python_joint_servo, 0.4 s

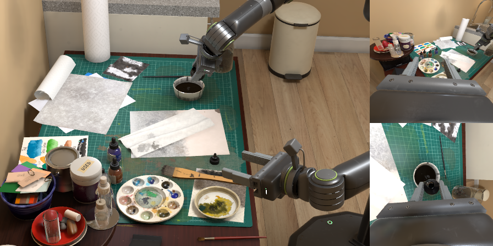R joints -20 44 101 12 -88 -130, 251 -586 105, -12 -52 -85, -66 -60 46, 38. L joints 41 -6 48 76 -69 92, 634 -92 258, 13 -96 -23, -99 -13 -1, 65. Torso joints 845. Camera 1443 524 1118, -58 -56 -60, -71 70 4
right.servo_j([-0.346, 0.766, 1.760, 0.203, -1.539, -2.272])
right.gripper.move(0.038)
left.servo_j([0.714, -0.099, 0.837, 1.324, -1.209, 1.597])
left.gripper.move(0.065)
torso.move(0.845)

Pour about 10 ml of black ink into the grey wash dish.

right.servo_j([-0.316, 0.614, 1.927, 0.084, -1.487, -2.368])
right.gripper.move(0.028)
left.servo_j([0.717, -0.098, 0.832, 1.326, -1.208, 1.595])
